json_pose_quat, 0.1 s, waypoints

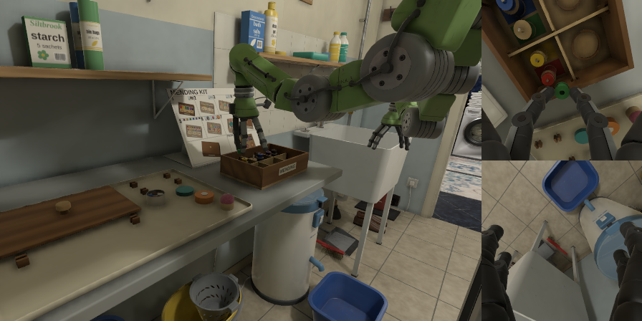R 292 -584 61, 0 0 -100, 68 73 0, 126, tips 18 -74 147, 18 74 147, -18 74 147, -18 -74 147. L 553 59 114, -5 -7 -100, -90 43 1, 126, tips 18 101 130, 18 -103 128, -18 -16 154, -18 18 156. Base. Camera 7 698 331, 63 -71 -31, -74 -67 5
{"right": {"position": [0.292, -0.584, 0.061], "rotation": [0.001, -0.368, -0.930, -0.001], "gripper": 0.126, "thumb": [0.018, -0.074, 0.147], "index": [0.018, 0.074, 0.147], "middle": [-0.018, 0.074, 0.147], "ring": [-0.018, -0.074, 0.147]}, "left": {"position": [0.553, 0.059, 0.114], "rotation": [0.040, 0.533, -0.845, 0.018], "gripper": 0.126, "thumb": [0.018, 0.101, 0.130], "index": [0.018, -0.103, 0.128], "middle": [-0.018, -0.016, 0.154], "ring": [-0.018, 0.018, 0.156]}, "base": [0.000, 0.000, 0.000]}

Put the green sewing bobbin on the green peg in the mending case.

{"right": {"position": [0.292, -0.584, 0.062], "rotation": [0.001, -0.365, -0.931, -0.001]}, "left": {"position": [0.561, 0.026, 0.114], "rotation": [0.039, 0.545, -0.837, 0.024], "thumb": [0.018, 0.102, 0.129], "middle": [-0.018, -0.014, 0.153], "ring": [-0.018, 0.016, 0.155]}, "base": [0.001, 0.000, 0.000]}
